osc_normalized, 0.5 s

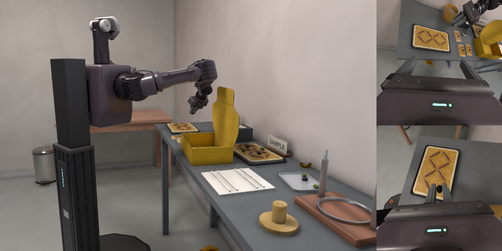R 614 -74 133, 22 64 -74, 95 -32 0, 15. L 471 226 233, 42 -66 -62, -65 -70 31, 110. Base. Camera -643 -1140 394, 74 64 -21, 66 -75 1

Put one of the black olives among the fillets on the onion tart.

[-0.029, 0.397, -0.458, -0.004, 0.000, 0.150, 0.78, 0.001, 0.002, 0.000, 0.000, 0.000, 0.000, -1.00, 0.000, 0.000, 0.000]
